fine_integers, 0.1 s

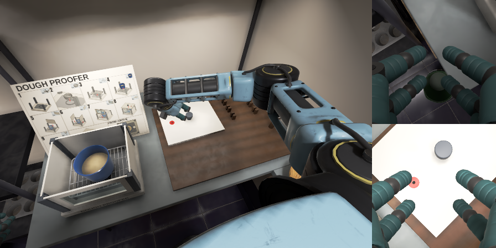R 539 -256 139, 27 -43 -86, -85 -53 0, 44, tips 18 -30 131, 19 30 131, -19 30 131, -19 -30 131. L 461 363 90, 36 -33 -87, -71 -70 -3, 16, tips 19 16 131, 19 -16 131, -19 -16 131, -19 16 131. Base. Head -32 52. Camera 118 -38 658, 53 -33 -79, -52 -85 0
53896,-25611,13891,24544,-13535,6780,4392,1820,-3005,13061,1857,3007,13110,-1857,2984,13105,-1857,-3000,13088,46125,36335,8975,26558,-11256,7134,1571,1856,1619,13084,1857,-1572,13099,-1857,-1597,13107,-1857,1589,13114,0,0,0,-5511,9013

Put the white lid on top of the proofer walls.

55074,-28853,12436,22771,-15878,6160,4434,1817,-3029,13037,1857,3067,13078,-1857,3078,13078,-1857,-3096,13061,46129,36343,8968,26552,-11254,7137,1638,1856,1648,13078,1857,-1635,13101,-1857,-1584,13108,-1857,1669,13112,15,-18,-2,-5491,9011
